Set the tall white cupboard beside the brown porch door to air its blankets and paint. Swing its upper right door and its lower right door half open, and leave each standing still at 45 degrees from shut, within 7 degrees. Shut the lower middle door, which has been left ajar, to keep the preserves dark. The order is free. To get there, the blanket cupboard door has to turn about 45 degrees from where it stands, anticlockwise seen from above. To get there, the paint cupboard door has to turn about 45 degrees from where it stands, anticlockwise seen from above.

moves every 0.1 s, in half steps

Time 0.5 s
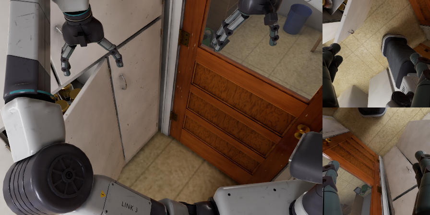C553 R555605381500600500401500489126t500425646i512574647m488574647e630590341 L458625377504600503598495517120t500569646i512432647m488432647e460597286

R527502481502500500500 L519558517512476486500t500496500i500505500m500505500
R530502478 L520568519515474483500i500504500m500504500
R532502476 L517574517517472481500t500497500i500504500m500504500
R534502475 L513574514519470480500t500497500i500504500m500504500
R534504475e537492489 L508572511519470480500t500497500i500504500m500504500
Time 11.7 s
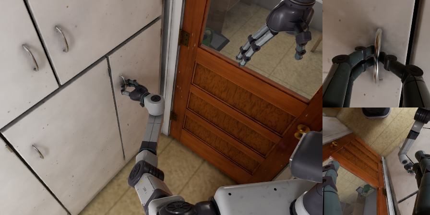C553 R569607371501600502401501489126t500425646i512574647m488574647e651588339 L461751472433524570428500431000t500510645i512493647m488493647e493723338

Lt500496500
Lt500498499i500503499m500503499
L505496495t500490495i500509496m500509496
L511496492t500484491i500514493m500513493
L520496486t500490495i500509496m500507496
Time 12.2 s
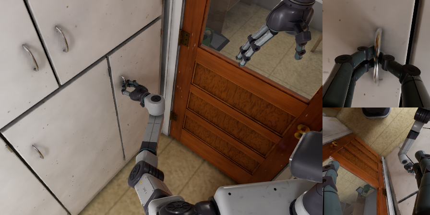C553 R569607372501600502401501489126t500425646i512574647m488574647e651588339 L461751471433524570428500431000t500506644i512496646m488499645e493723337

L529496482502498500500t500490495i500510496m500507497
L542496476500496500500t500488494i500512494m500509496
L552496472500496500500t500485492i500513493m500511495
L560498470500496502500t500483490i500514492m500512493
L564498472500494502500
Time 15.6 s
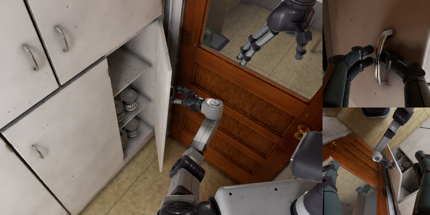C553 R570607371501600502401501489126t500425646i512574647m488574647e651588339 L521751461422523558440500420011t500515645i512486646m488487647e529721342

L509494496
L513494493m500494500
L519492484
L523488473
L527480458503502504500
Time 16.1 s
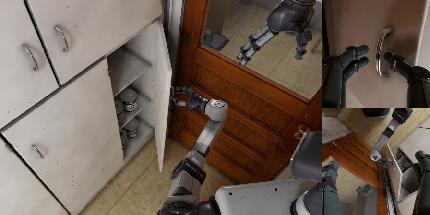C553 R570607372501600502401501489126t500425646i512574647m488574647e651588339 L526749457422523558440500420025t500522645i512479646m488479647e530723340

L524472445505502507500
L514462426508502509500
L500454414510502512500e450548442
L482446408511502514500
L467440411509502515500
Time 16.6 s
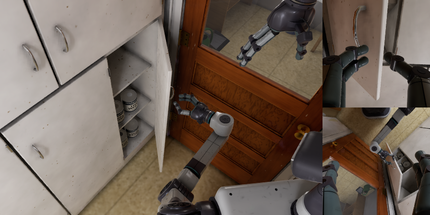C553 R570607371501600502401501489126t500425646i512574647m488574647e651588339 L527738436422511562438500422026t500522645i512479646m488479647e519735325

L454434417509502513500
L445432425506500511500
L436428433506498511500
L434428441504496509500
L429426448503494507500
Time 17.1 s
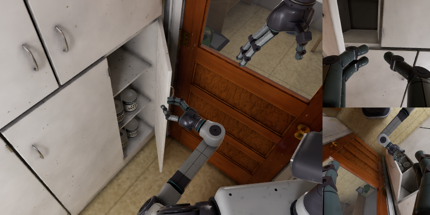C553 R569607371501600502401501489126t500425646i512574647m488574647e651588339 L511719418422502562438498422026t500522645i512479646m488479647e501741311

L428424453503494506500
L425422457503494506500e442490483
L426424465501494506500e443486490
L423422472501494506500
L422420476503494506500
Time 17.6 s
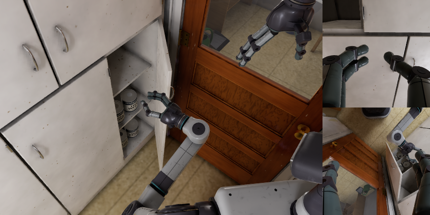C553 R569607371501600502401501489126t500425646i512574647m488574647e651588339 L490699409419497559441496419026t500522645i512479646m488479647e486738306

L423420482505494507500
L422422486505494507500
L419420491506494509500
L418418497508494509500
L419418501508494511500e449466510
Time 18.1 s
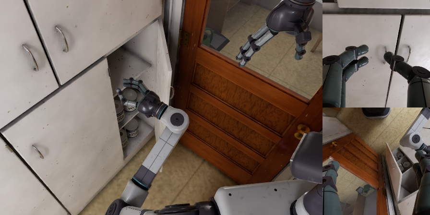C553 R569607371501600502401501489126t500425646i512574647m488574647e651588339 L468678407417488554446497416026t500522645i512479646m488479647e474733306

L420420505510496512500
L418422509511498514500
L421426515511498514500
L422426519513498514500
L427430522513498514500
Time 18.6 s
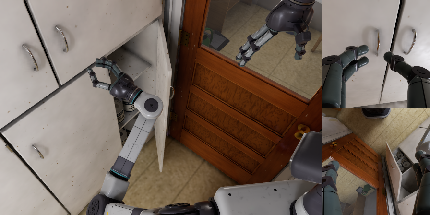C553 R569607371501600502401501489126t500425646i512574647m488574647e651588339 L446658411418473550448499414026t500522645i512479646m488479647e462723308

L439444522510500512500
L449454520508500509500
L462468515505500505500
L476478511e485482505
L491488504500502502500e490488502
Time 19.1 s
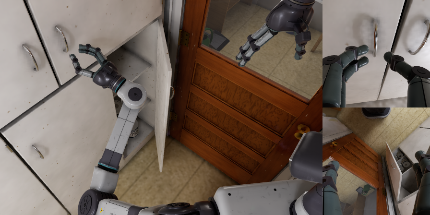C553 R569607371501600502401501489126t500425646i512574647m488574647e651588339 L434650416419465548449500414026t500522645i512479646m488479647e456716310

L500494500
hold
hold
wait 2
L506496497
L507496497
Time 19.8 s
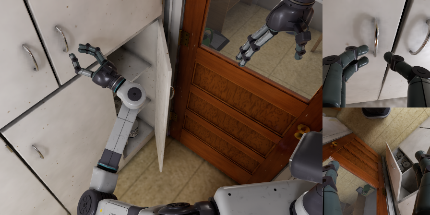C553 R569607371501600502401501489126t500425646i512574647m488574647e651588339 L435650416420465549448500414026t500522645i512479646m488479647e456716310

hold
hold
hold
L489490506
L476484515t500498500i500502500m500503500
L465480521t500496500i500505500m500505500
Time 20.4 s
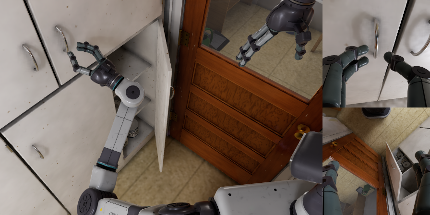C553 R569607371501600502401501489126t500425646i512574647m488574647e651588339 L432648418420465548448500414025t500522645i512479646m488480647e456715311

L461478522t500496500m500505500
L465478519t500496500i500505500m500505500
L474482515t500496500i500505500m500505500
L483488509t500496500i500505500m500505500
L491490504t500496500i500505500m500505500
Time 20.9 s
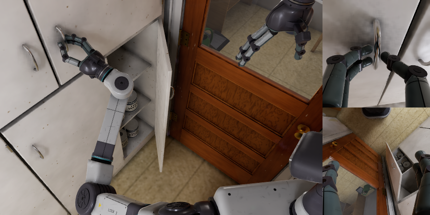C553 R569607371501600502401501489126t500425646i512574647m488574647e651588339 L423645423420465548448500414011t500515645i512487647m488487647e454712315

Lt500496500i500505500m500505500
Lt500496500i500505500m500505500
Lt500496500i500505500m500505500
Lt500496500i500505500m500505500
Lt500496500
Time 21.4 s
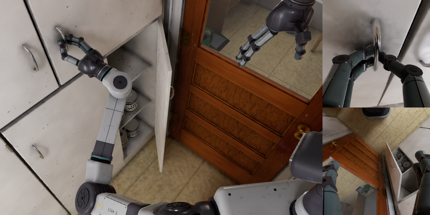C553 R569607371501600502401501489126t500425646i512574647m488574647e651588339 L423644423420465548448500414000t500509645i512494647m488494647e454712315

Lt500499500i500501500m500501499
Lt500495498i500504498m500505498
L507494495t500488494i500510495m500511495
L513494491t500488494m500511495
L522496486t500493496i500505497m500508496
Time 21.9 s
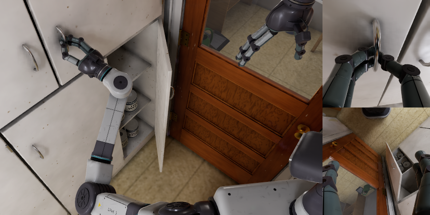C553 R569607372501600502401501489126t500425646i512574647m488574647e651588339 L423644423420466548448500414000t500505644i512498645m488497646e454712315

L531496480t500490495i500507497m500510495
L540496474t500488494i500509496m500512495
L549494468500498500500t500486492i500511495m500514493
L558496464t500484491i500512494m500515493
L564496463t500486492i500510495m500512494e507512497
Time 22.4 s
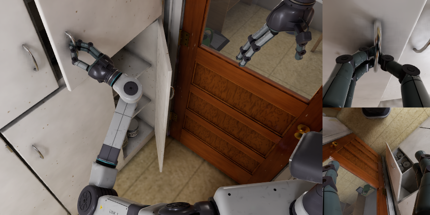C553 R569607371501600502401501489126t500425646i512574647m488574647e651588339 L433644416419466548449500414000t500504644i512500645m488498646e456715313

L574496462
L584496458500498502500t500484491i500511494m500514493
L592496458t500482489i500513493m500515491
L598496461t500481489i500514493m500516491
L603496462502498500500
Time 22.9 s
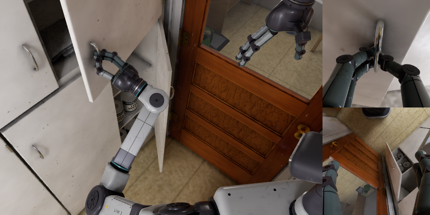C553 R569607371501600502401501489126t500425646i512574647m488574647e651588339 L455644406419465548449499414000t500504643i512501644m488499645e462720315

L602496468
L605496472e546512540
L607496476i500513493e549508544
L606496480
L605496484500498502500
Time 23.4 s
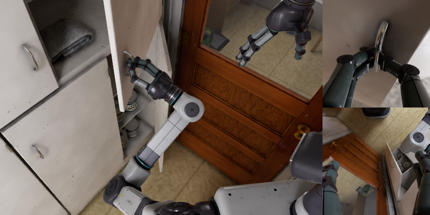C553 R569607371501600502401501489126t500425646i512574647m488574647e650588339 L482644399419466547450500413000t500503643i512501644m488499645e475724325

L606496488t500484491i500511494m500514493
L602496493t500487493i500509495m500511494
L593496497e582508533
L583496498502498500500t500488494i500509496e582510525
L573496500t500490495i500507497m500509496
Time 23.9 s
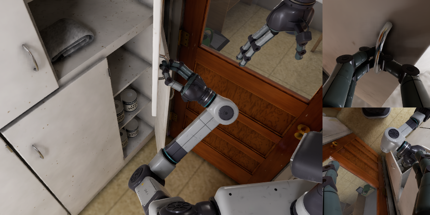C553 R569607371501600502401501489126t500425646i512574647m488574647e650588339 L508644398418465546451500413000t500504643i512500645m488499645e495726335

L565496502t500493497i500505498m500505497e564502514
L557498501t500492496i500506497m500506497e566510504
L549498503t500491495m500508496e556506504
L539498503t500495497i500503498m500504497
L531496502t500502500i500495500m500496500
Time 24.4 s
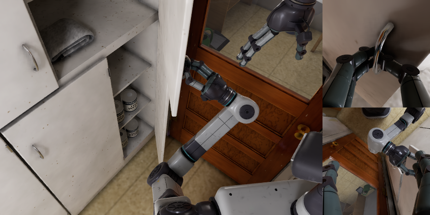C553 R570607371501600502401501489126t500425646i512574647m488574647e650588339 L523644399418465545452500412000t500504644i512499645m488499646e510726338

L523496502t500507502i500491501m500491501
L516498501t500508502i500491501
L510498498m500494501
L506498497t500505501i500497501
L504496497t500501500
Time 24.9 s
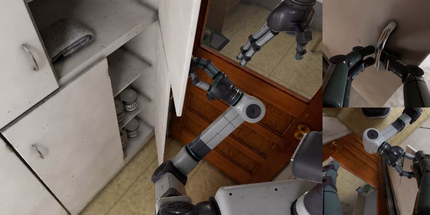C553 R570607371501600502401501489126t500425646i512574647m488574647e650588339 L527644400418465545452500412005t500512645i512490646m488490647e513726339

hold
hold
hold
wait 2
L495498497
hold
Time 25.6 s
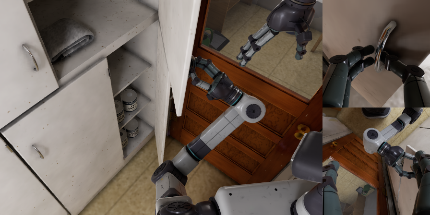C553 R570607371501600502401501489126t500425646i512574647m488574647e650588339 L527644400418465545452500412006t500512645i512489647m488489647e513726339

hold
hold
L504498497t500505500i500495500m500495500
L506498497t500510500i500490500m500490500
L509498496
L513500493
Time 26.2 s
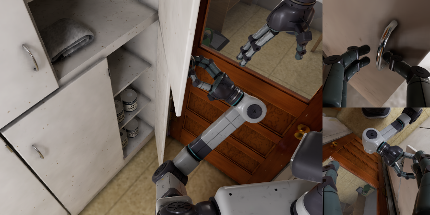C553 R570607371501600502401501489126t500425646i512574647m488574647e650588339 L528644399418465545452500412023t500521645i512481647m488481647e514726339

L522504488e525508491
L531508482t500502500i500498500m500497500e541516480
L544510475500502500500t500507500i500493500m500492500e541514478
L551512468500504500500t500512500i500488500m500488500e532508484
L556510463500508500500e526508487
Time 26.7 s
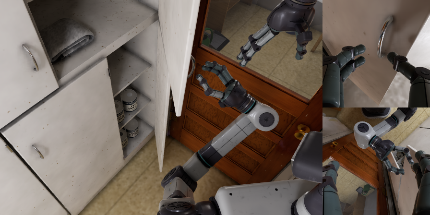C553 R570607371501600502401501489126t500425646i512574647m488574647e651588339 L539647394419465547450500414042t500530645i512472647m488471647e522728335

L556506463500512500500
L543500471500512500500
L529498480500510500500
L512498490
L503498493
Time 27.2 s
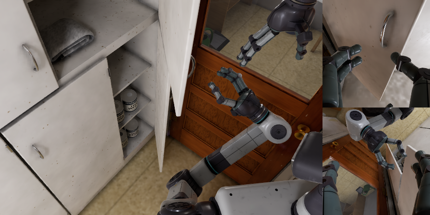C553 R570607371501600502401501489126t500425646i512574647m488574647e650588339 L547648389423465554443500418049t500534645i512467647m488467647e527730332

hold
hold
hold
hold
hold
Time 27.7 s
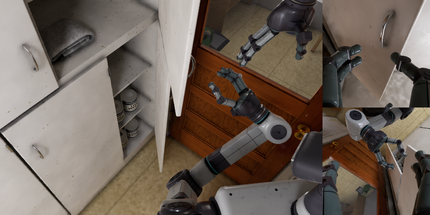C553 R570607371501600502401501489126t500425646i512574647m488574647e650588339 L548648389423465554443500418050t500534645i512467647m488467647e527730332

hold
hold
hold
hold
hold
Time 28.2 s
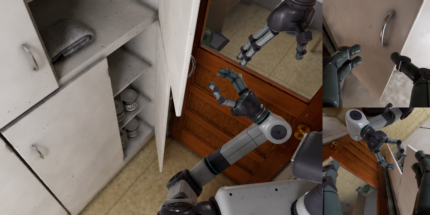C553 R570607371501600502401501489126t500425646i512574647m488574647e650588339 L548648389423465553443500418050t500534645i512467647m488467647e527730332

done
